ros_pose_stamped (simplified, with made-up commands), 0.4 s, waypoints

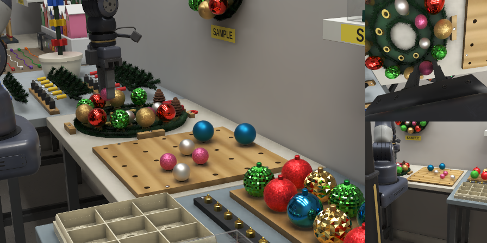R 382 129 93, 0 0 -100, 12 -99 1, 34. Base. Camera -32 -1342 423, 37 89 -26, 92 -40 -4
pose: {position: {x: 0.3818, y: 0.1295, z: 0.0933}, orientation: {x: 0.998, y: 0.059, z: 0.001, w: 0.003}}
gripper: {position: 0.0336}
base: {forward: 0.0000, left: 0.0000, turn_left: 0.000}

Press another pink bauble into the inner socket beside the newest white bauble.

pose: {position: {x: 0.3916, y: 0.1669, z: 0.0725}, orientation: {x: 0.998, y: 0.061, z: 0.000, w: 0.000}}
gripper: {position: 0.0306}
base: {forward: 0.0003, left: 0.0000, turn_left: 0.000}
